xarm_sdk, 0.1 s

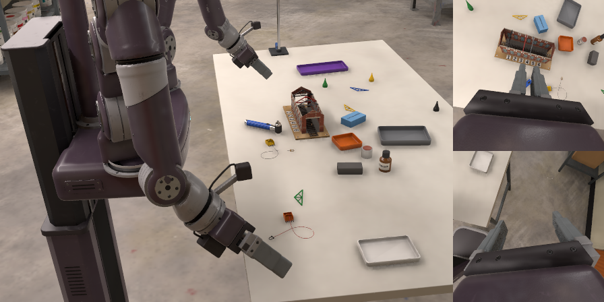R 301 -435 1060, 67 5 -74, 41 -85 32, 94. L 366 550 994, 67 7 -74, 13 -99 3, 15. Base. Camera 272 -1141 1660, -3 87 -49, 100 0 -6
right.set_servo_cartesian([301.3, -435.3, 1059.7, 156.6, -36.3, 40.3])
right.set_gripper_position(850)
left.set_servo_cartesian([365.9, 549.7, 993.7, 177.5, -41.9, 9.4])
left.set_gripper_position(136)
base.move(0.0, 0.0, 0.0)

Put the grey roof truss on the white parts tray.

right.set_servo_cartesian([300.8, -435.9, 1059.6, 156.7, -36.3, 40.2])
left.set_servo_cartesian([402.3, 550.3, 976.7, 178.1, -41.3, 8.0])
base.move(0.0, -0.1, 0.0)
